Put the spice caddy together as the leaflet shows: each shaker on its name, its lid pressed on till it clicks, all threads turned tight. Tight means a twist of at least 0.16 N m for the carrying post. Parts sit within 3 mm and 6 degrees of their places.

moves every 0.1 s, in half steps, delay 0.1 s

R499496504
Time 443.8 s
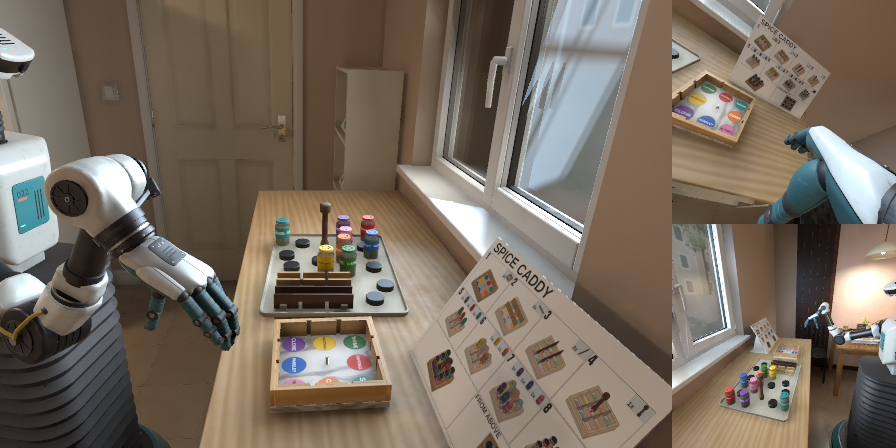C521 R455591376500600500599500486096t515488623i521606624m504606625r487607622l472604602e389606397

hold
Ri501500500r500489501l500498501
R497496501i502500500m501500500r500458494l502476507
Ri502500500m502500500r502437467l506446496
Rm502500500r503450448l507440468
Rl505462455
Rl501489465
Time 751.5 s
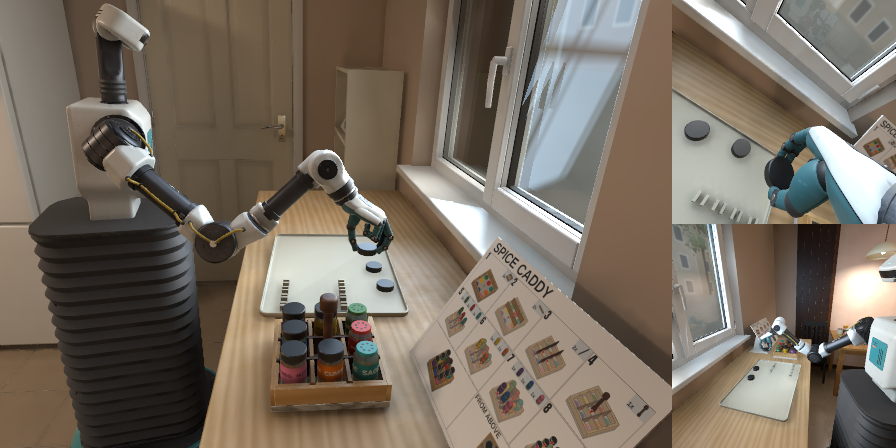C521 R525609484499600500600501498040t515520624i524575625m507575625r490543556l478542551e436606483

R487480391498524499500
R488480389498522499500
R488480389500522500500
R488480389500522500500
R488482389498520499500
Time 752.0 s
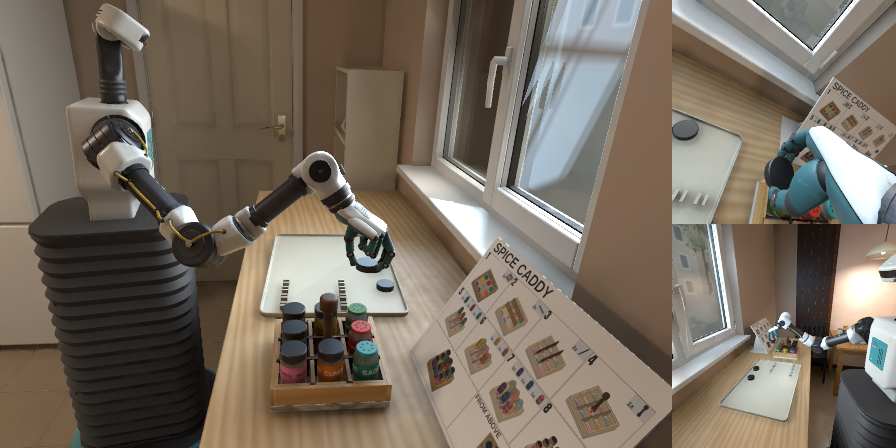C521 R522604454499600500597501477040t515520624i524575625m507575625r490543556l478542551e431599463

R488486389498520499500
R491488388499520497500
R493490388499520497500
R492500390498518499500
R494510402498516499500
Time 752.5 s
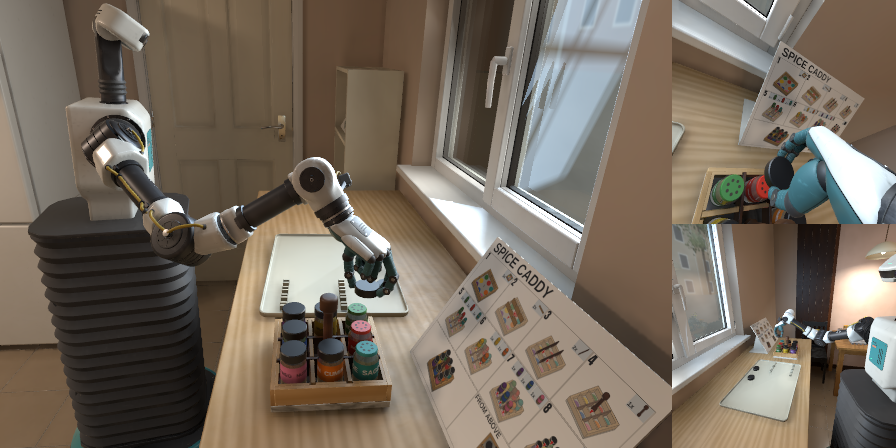C521 R520602424500600500591500460040t515520624i524575625m507575625r490543556l478542551e428590451

R496524430498514499500
R498532461498510499500
R498532489498506499500
R496524499
R497516503
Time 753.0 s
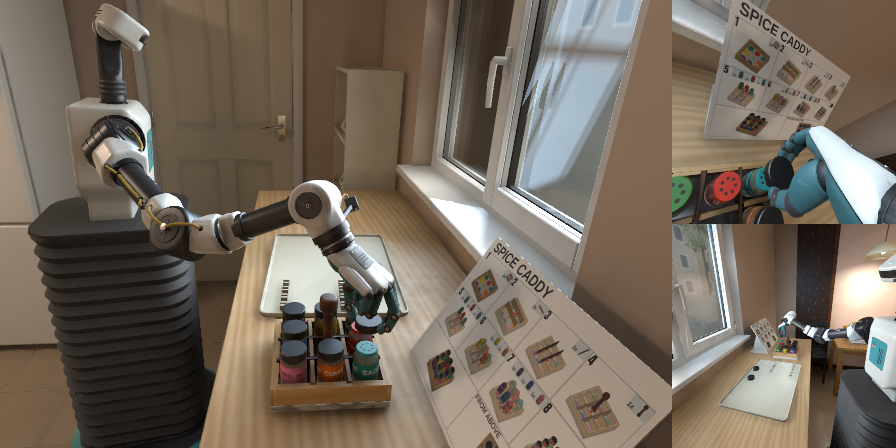C521 R520609408500600500587500450040t515520624i524575625m507575625r490543556l478542551e428587449

R495512502
R497510503
R497506501
R497502501
R497500503
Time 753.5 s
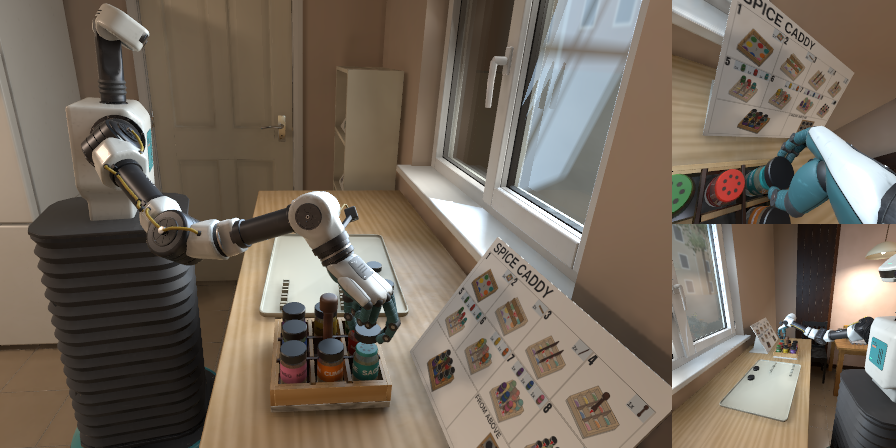C521 R520613408500600499586500450040t515520624i524575625m507575625r490543556l478542551e427589449

hold
R497498503
hold
hold
hold
R496502500t502525494i499487497m499488497r500500501l500500501
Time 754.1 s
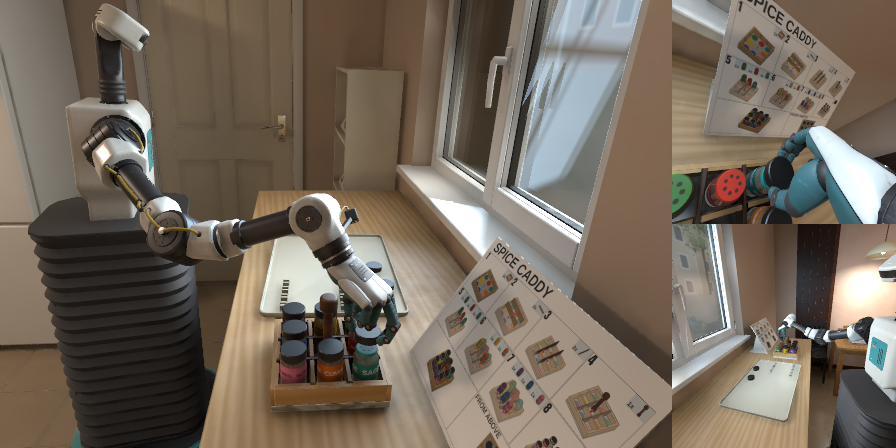C521 R520614408500600499586500450040t515520624i524575625m507575625r490543556l478542551e427589449

R494510498t503539486i498480494m499481494
R494516498t504542484i498478494m499480493
R496518500t505543483i498478494m500480493
R497518503r500500499
R497518503m500479493
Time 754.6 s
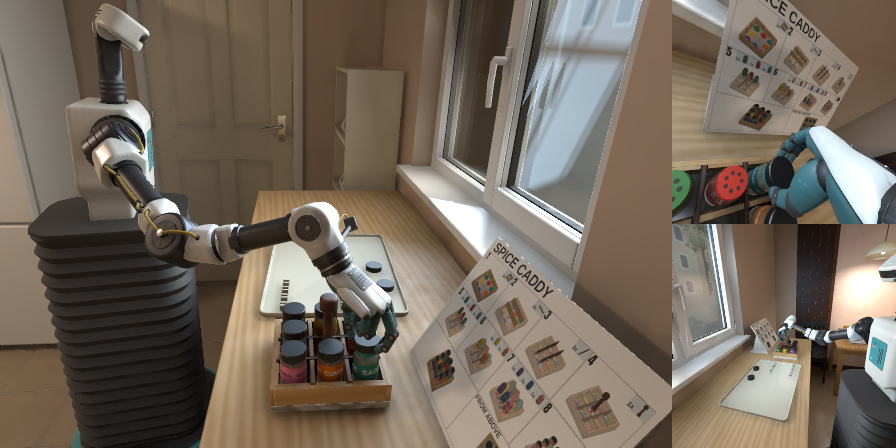C521 R520618408500600499586500450038t514521624i525573625m506574625r490543557l478542551e426590449

R497518503l501500499
R497518501
R497520501
R496526500502500501500
R496530500
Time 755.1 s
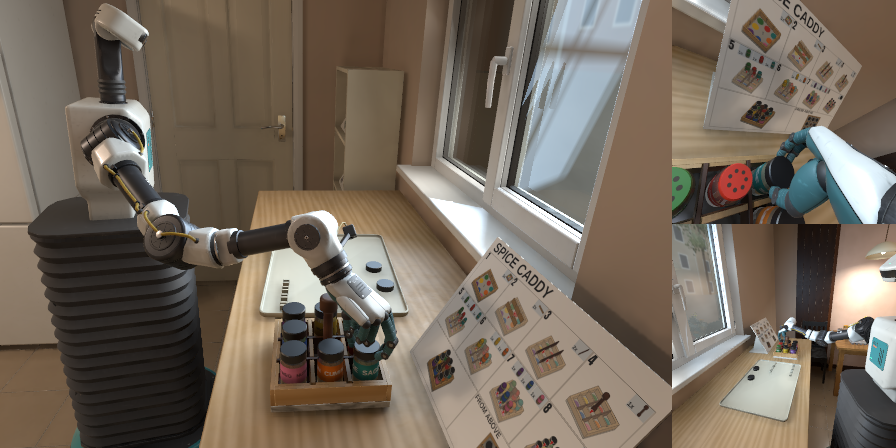C521 R520621408501600499586498450038t514521624i525573625m506574625r490543556l478542551e425592449

R497534501
R497532501
R497532501
hold
hold
hold
